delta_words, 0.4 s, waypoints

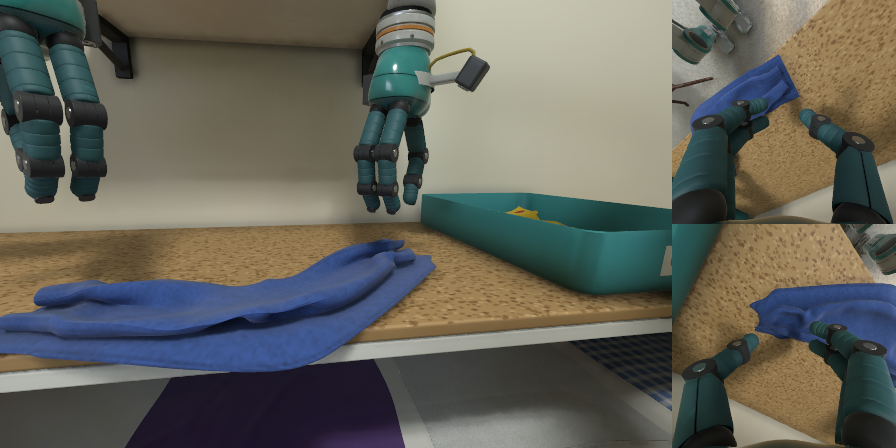R 70 33 341, -1 100 0, -59 -1 -81, 56, tips 0 -37 145, 12 36 146, -12 36 147. L -211 8 224, 0 100 -1, -83 0 56, 34, tips 0 26 145, 12 -25 146, -12 -25 147. Base. Camera 896, 0 19 98, 100 0 0

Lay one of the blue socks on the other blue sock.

R left 1 down 19 near 4 tipaway 0 open 1t500501500i500500500m500500500 L left 8 up 3 ccw 4 open 1t500500500i500500500m500500500 B500500500
